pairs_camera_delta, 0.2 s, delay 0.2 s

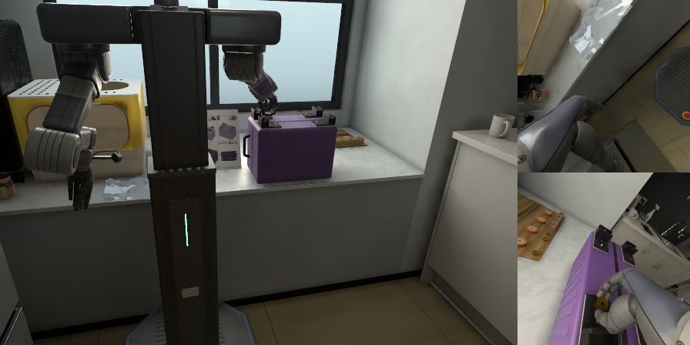R 42 -283 1678, -2 90 44, 99 6 -8, 19, tips 13 29 123, 24 62 125, 6 63 125, -10 42 56, -22 41 51. L -566 108 1127, -16 98 -10, 30 -5 -95, 96, tips 15 12 123, 21 -106 124, 4 -106 125, -13 -107 122, -28 -104 102. Base. Camera 1392, 3 -91 -41

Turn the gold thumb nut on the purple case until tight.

R: position x=-1 y=-1 z=+1 rotation rx=-0.6 ry=+10.1 rz=+4.4 grip=-15 thumb thumb_x=+6 thumb_y=+19 thumb_z=-6 index index_x=-2 index_y=-9 index_z=-3 middle middle_x=+0 middle_y=-10 middle_z=-4 ring ring_x=-1 ring_y=+0 ring_z=-1 little little_x=+0 little_y=+1 little_z=+0 | L: position x=+0 y=+0 z=+0 rotation rx=-0.1 ry=+0.0 rz=+0.0 | base forward=+0 left=+0 turn_left=+0.0
